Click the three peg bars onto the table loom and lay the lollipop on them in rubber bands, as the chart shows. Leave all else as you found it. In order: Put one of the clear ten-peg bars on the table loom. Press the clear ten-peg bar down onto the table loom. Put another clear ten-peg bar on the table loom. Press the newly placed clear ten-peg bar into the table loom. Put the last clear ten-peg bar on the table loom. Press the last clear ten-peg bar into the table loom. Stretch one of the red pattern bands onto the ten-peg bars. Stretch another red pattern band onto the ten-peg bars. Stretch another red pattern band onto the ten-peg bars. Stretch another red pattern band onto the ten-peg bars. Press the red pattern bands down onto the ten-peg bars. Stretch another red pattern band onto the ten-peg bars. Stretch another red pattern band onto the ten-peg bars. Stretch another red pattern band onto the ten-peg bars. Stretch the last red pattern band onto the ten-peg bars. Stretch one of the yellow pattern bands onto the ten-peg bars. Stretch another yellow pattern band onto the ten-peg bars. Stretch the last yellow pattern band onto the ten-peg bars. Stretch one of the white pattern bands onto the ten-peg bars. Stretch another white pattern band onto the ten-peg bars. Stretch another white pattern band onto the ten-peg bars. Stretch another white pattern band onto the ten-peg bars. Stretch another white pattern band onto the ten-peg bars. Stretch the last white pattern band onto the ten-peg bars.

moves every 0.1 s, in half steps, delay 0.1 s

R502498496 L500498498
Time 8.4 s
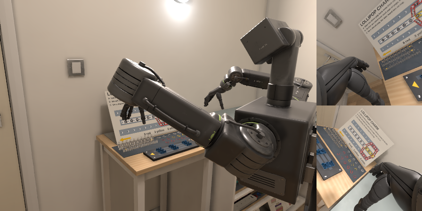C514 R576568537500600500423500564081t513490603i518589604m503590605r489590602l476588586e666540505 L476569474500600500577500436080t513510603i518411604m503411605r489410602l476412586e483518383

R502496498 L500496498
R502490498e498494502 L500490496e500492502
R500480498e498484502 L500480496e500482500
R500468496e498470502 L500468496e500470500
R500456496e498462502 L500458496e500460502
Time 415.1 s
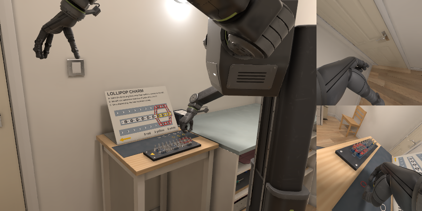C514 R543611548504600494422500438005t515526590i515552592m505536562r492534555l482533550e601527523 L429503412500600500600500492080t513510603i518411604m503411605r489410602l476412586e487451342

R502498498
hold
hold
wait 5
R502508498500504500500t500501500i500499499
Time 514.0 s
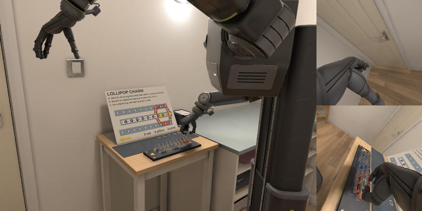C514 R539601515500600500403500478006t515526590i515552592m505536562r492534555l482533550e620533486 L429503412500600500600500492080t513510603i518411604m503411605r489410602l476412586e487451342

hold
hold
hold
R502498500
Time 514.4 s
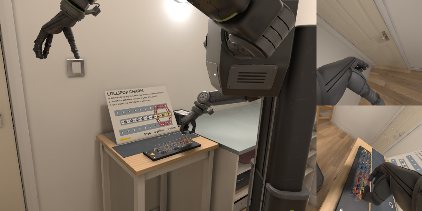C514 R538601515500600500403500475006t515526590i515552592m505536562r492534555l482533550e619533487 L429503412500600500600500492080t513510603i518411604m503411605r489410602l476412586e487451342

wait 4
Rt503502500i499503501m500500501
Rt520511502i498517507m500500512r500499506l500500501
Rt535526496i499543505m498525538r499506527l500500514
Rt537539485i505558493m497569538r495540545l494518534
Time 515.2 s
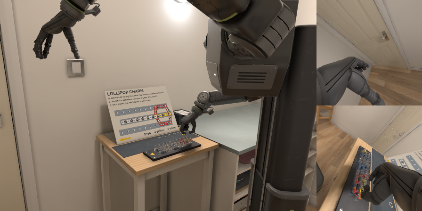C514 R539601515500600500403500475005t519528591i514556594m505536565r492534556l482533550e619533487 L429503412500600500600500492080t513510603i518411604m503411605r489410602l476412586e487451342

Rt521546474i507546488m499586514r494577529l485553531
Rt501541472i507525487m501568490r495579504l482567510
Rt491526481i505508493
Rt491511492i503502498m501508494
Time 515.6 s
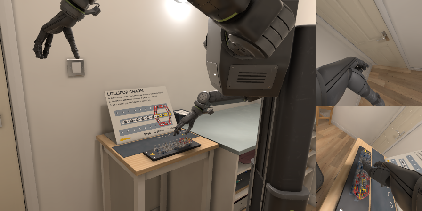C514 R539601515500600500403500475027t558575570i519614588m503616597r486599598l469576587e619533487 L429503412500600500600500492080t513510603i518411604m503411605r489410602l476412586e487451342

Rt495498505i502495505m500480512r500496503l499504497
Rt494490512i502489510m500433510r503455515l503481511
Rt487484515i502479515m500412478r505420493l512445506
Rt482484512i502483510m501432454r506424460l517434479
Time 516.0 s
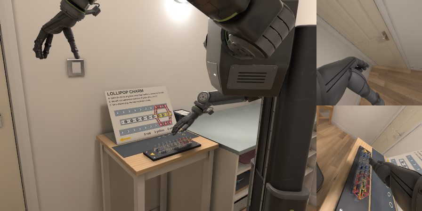C514 R539601515500600500403500475010t547583567i523612590m504600604r486606595l465596578e619533487 L429503412500600500600500492080t513510603i518411604m503411605r489410602l476412586e487451342

Rt485489506r503456451l512452462
Rt491494504i500494503l507483465
Rt496498500m500500494l503499485
Rt499498500m500501495r500501495l501500495
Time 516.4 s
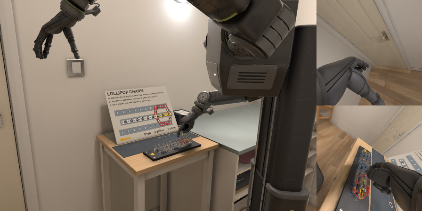C514 R539601515500600500403500475000t529568579i525594601m505533559r492530555l481531552e619533487 L429503412500600500600500492080t513510603i518411604m503411605r489410602l476412586e487451342

R504498500500498500500i500499500r500501496l500500497
R506498504502494498500r500501497
R512498512502484496500e498496520
R518498522504474492500t499500500e492500526
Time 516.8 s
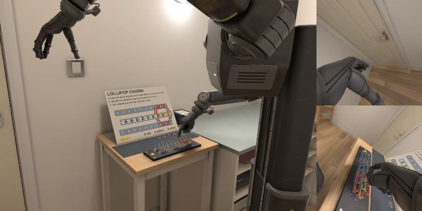C514 R539601516501600500403501474000t528566579i524592602m505533554r492531550l481531547e620533487 L429503412500600500600500492080t513510603i518411604m503411605r489410602l476412586e487451342

R522496528506466488500e486506530
R525496532506462486500e482510528
R522496530506464486500e484508528
R520498526506468488500e487500532
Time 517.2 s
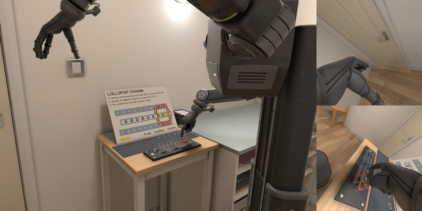C514 R542600520506600503409507458000t527566579i524592602m505533554r492531549l481531546e618533491 L429503412500600500600500492080t513510603i518411604m503411605r489410602l476412586e487451342

R516502518504476492500
R512510512504484494500
R508516506
R504520502
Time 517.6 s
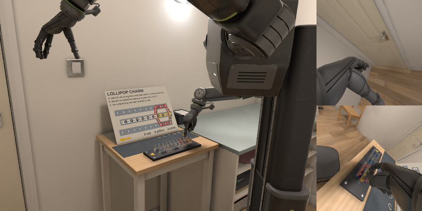C514 R545601524511599507418513445000t527566579i524592602m505533554r492531549l481531546e616533496 L429503412500600500600500492080t513510603i518411604m503411605r489410602l476412586e487451342

R502520502
R498518502
R498514508
R500508512
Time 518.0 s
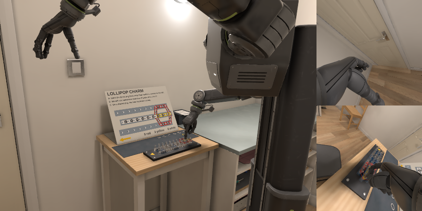C514 R545604524511599508418514444000t527566579i524592602m505533554r492531549l481531546e615534497 L429503412500600500600500492080t513510603i518411604m503411605r489410602l476412586e487451342

R504506516
R510504518
R514502516
R520502512
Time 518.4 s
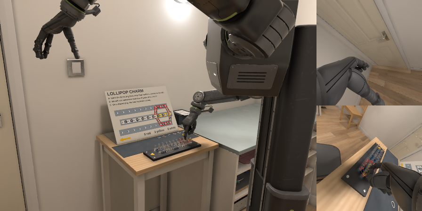C514 R545606527511599508418514444000t527566579i525594601m505533554r492531549l481531546e614535498 L429503412500600500600500492080t513510603i518411604m503411605r489410602l476412586e487451342

R522502506
R520504500
R510502498i500495502
R498502496i501495502
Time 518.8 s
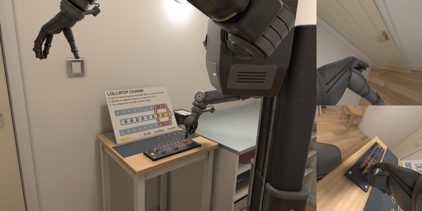C514 R547606528511599508418514444000t527566579i523597600m505533554r492531549l481531546e615534498 L429503412500600500600500492080t513510603i518411604m503411605r489410602l476412586e487451342

R488500494i502494503
R484500492500498500500i502494503
R484500486i501495502
R488500482i501497501
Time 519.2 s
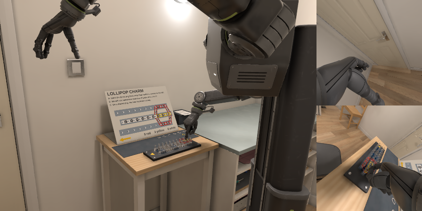C514 R547606528511599508418514444000t527566579i523592602m505533554r492531549l481531546e614535498 L429503412500600500600500492080t513510603i518411604m503411605r489410602l476412586e487451342

R494498478i502500500
R500494478i502501499
R506486482
R506472488i503501499
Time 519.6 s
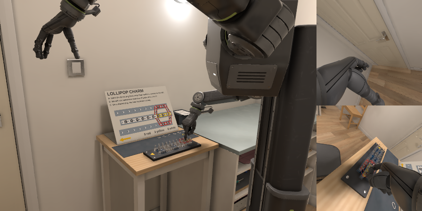C514 R545606526511599508418514444000t527566579i523589603m505533554r492531549l481531546e614535497 L429503412500600500600500492080t513510603i518411604m503411605r489410602l476412586e487451342

R504464494500502500500
R500462494498504502500i500501500
R494472490498512504500i499502500
R488484480496522508500
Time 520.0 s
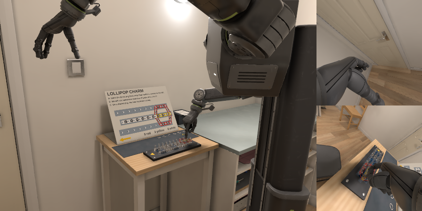C514 R545602524511599508418514444000t527566579i526590602m505533554r492531549l481531546e616533497 L429503412500600500600500492080t513510603i518411604m503411605r489410602l476412586e487451342

R482496472494530512500
R479502466494536514500
R479504466494536514500e505516446
R482504470494534512500
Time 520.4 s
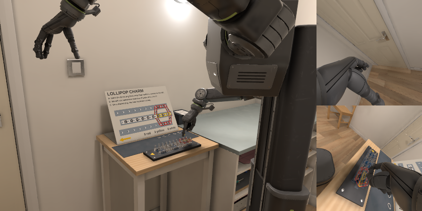C514 R542600520507600504410507457000t527566579i525592602m505533554r492531549l481531546e617535490 L429503412500600500600500492080t513510603i518411604m503411605r489410602l476412586e487451342

R486504476496526510500
R490502484498518508500
R494502490498510504500
hold
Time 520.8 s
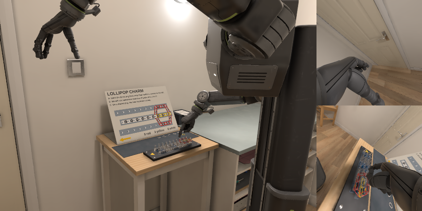C514 R539601516501600500404501472000t527566579i525592602m505533554r492531549l481531546e618537483 L429503412500600500600500492080t513510603i518411604m503411605r489410602l476412586e487451342

R500500498500502502500
hold
hold
R502498498500500500500
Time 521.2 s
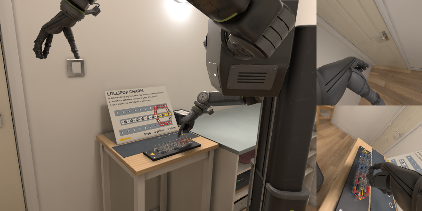C514 R538601515500600500403500474000t527566579i525592602m505533554r492531549l481531546e617537482 L429503412500600500600500492080t513510603i518411604m503411605r489410602l476412586e487451342

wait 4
Rt500498502i499500499
Rt499487513i496499500m500501501
Rt495460526i492499501m500501504r500501502
Rt490437524i492498502m500502506r500501503l501501502
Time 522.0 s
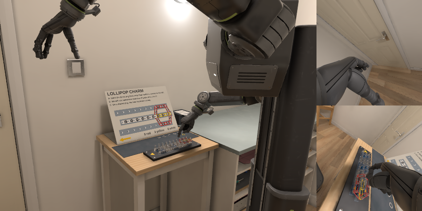C514 R538601515500600500403500474000t527565580i524592602m505533554r492531549l481531546e617537482 L429503412500600500600500492080t513510603i518411604m503411605r489410602l476412586e487451342

Rt488437513i493497502m501501505r500502505l501501503
Rt489456501i495497501m500502505r500502505
Rt493478496r500500501
Rm500501502r500501502l500501501
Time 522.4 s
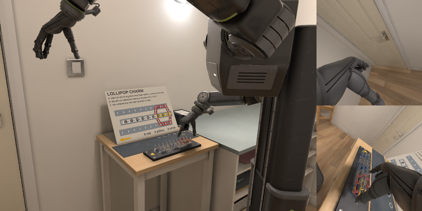C514 R538601515500600500403500474052t516498606i514589604m505535560r492533554l482532549e617537482 L429503412500600500600500492080t513510603i518411604m503411605r489410602l476412586e487451342

hold
R504500506t500507500i500495501
R504500520t500512497i500490499
R505502546498500500500t500515491i500489496
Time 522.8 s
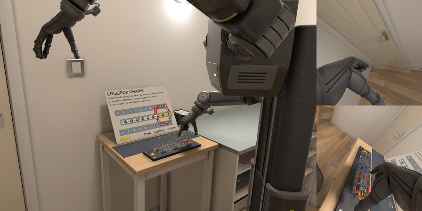C514 R538601515500600500403500474058t512491603i513588604m505536562r492534556l482533550e617537482 L429503412500600500600500492080t513510603i518411604m503411605r489410602l476412586e487451342

R507506576496498498500t500513487i500488488
R508508604494498498500t500511490i500489488
R510508626494498498500t501511494i501490491
R510506628494498498500t501510498i501490497
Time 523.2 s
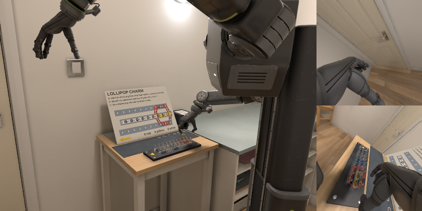C514 R539602526501600498404500474032t513509593i513571595m505536562r492534556l482533550e615538490 L429503412500600500600500492080t513510603i518411604m503411605r489410602l476412586e487451342

R510506620496498498500t502511499i501490499
R508506604498498498500t501510500i501488500
R507510586498498500500i500494500
R505518568t500503500i500495500
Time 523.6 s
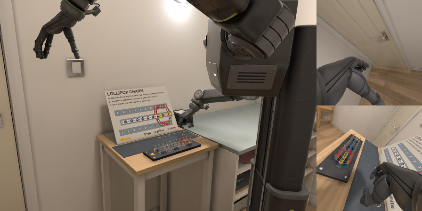C514 R541603546502600494404500472014t514521591i514559592m505536562r492534556l482533550e607538505 L429503412500600500600500492080t513510603i518411604m503411605r489410602l476412586e487451342

R505532550t500503500i500496500
R505538536t499495499i500496499r500500499
R504534522502500498500t500497500i500498500
R502524512t500500499
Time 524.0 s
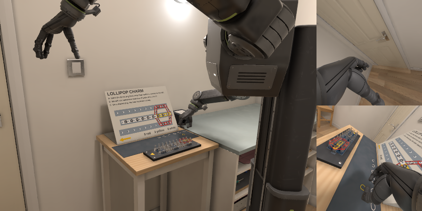C514 R541608556501600493404499472007t514525591i515553592m505536562r492534556l482533550e600539511 L429503412500600500600500492080t513510603i518411604m503411605r489410602l476412586e487451342

Ri500498499
Rt500501500i500499500
R502500498500500500500t500501500
R502498498t500503499i500497499m500500499r500500499l500500499
